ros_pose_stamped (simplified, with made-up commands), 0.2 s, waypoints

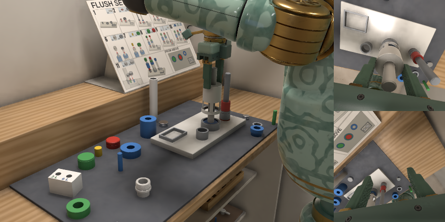R 561 -148 299, 0 0 -100, -28 -96 0, 68. L 391 62 173, -1 1 -100, 20 -98 -1, 51. Base. Camera -264 810 483, 70 -61 -38, -66 -75 1
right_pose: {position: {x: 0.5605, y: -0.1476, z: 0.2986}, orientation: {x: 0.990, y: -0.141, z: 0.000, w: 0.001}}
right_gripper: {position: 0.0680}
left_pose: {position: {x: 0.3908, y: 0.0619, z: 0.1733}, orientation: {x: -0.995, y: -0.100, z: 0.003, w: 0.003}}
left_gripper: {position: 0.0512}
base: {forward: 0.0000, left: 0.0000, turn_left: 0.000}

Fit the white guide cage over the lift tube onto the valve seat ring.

right_pose: {position: {x: 0.5601, y: -0.1476, z: 0.2982}, orientation: {x: 0.990, y: -0.141, z: 0.000, w: 0.001}}
left_pose: {position: {x: 0.3901, y: 0.0621, z: 0.1493}, orientation: {x: -0.995, y: -0.100, z: 0.002, w: 0.002}}
left_gripper: {position: 0.0413}
base: {forward: 0.0001, left: 0.0000, turn_left: 0.000}
